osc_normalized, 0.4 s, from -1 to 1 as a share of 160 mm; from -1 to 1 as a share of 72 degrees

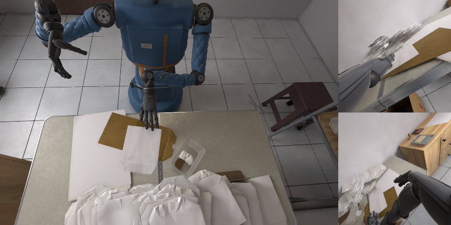R 467 -332 1053, 48 75 -45, 65 -65 -40, 96, tips 17 -13 122, 29 106 124, 6 107 125, -18 107 121. L 574 -51 747, 34 3 -94, -94 -8 -34, 27, tips 57 -103 74, 33 -140 101, 6 -153 102, -22 -144 97. Camera 952 -17 1587, -43 9 -90, 7 100 6

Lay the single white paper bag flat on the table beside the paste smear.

[0.000, 0.000, 0.000, 0.000, 0.000, 0.000, -1.00, 0.000, 0.000, 0.000, 0.000, 0.000, 0.000, 0.000, 0.000, 0.000, 0.000, 0.000, 0.000, -0.001, 0.001, -0.128, 0.001, -0.003, -0.003, 0.44, 0.000, 0.000, 0.000, 0.000, 0.000, 0.000, 0.000, 0.000, 0.000, 0.000, 0.000, 0.000]
